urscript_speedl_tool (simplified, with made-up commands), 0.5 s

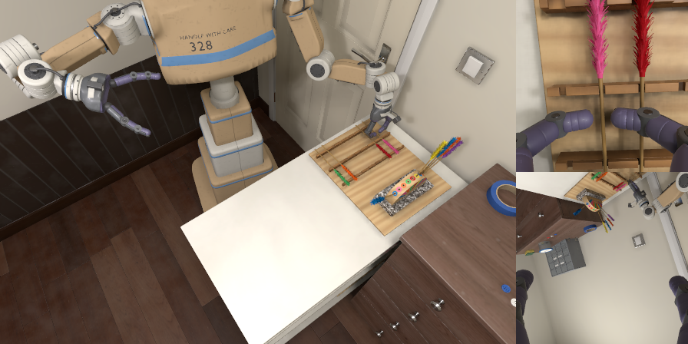R -285 572 575, 93 38 3, 10 -33 94, 126, tips 0 -74 146, 0 74 147. L 430 1037 837, 10 98 -14, -84 0 -55, 14, tips 0 16 130, 0 -15 130. Base. Camera 1062, -3 84 54, 100 4 0

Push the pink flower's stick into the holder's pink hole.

right: speedl(in_tool([0.000, 0.000, 0.000, 0.00, 0.00, 0.00]), a=5)
right: rq_move(0)
right: set_thumb([0.000, 0.000, 0.000])
right: set_index([0.000, 0.000, 0.000])
left: speedl(in_tool([-0.002, 0.000, 0.010, 0.00, 0.00, 0.00]), a=5)
left: rq_move(225)
left: set_thumb([0.000, 0.000, 0.000])
left: set_index([0.000, 0.000, 0.000])
set_base([0.000, 0.000, 0.000])
